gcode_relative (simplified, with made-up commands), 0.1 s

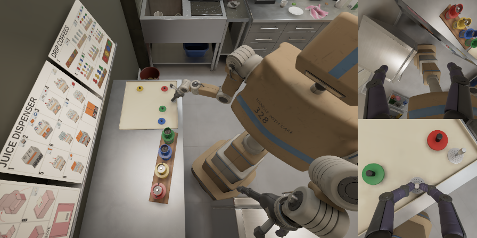R 127 -632 41, 14 -40 -91, -95 -32 0, 9, tips 0 -14 146, 0 11 146. L 383 142 559, 0 0 -100, 0 -100 0, 126, tips 0 75 146, 0 -74 147. Base. Camera 567 -12 1134, -29 -36 -89, -79 62 0

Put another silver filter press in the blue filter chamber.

T1 G91 G1 X0.6 Y0.2 Z11.1 A0.0 B0.0 C0.0 S0.0
